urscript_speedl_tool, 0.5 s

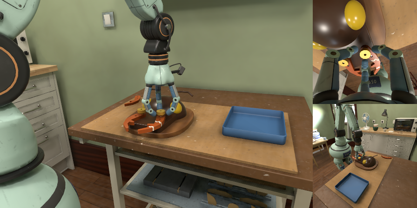R 1 250 654, 0 100 0, 10 0 -99, 39, tips 0 -27 146, 24 14 146, -23 14 146. Base. Camera 331, -2 33 94, 100 5 0

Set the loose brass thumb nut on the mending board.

speedl(in_tool([0.000, 0.001, 0.000, -0.01, 0.01, 0.09]), a=5)
rq_move(200)
set_thumb([0.000, 0.010, -0.001])
set_index([-0.009, -0.005, 0.000])
set_middle([0.007, -0.004, 0.000])
set_base([0.000, 0.000, 0.000])
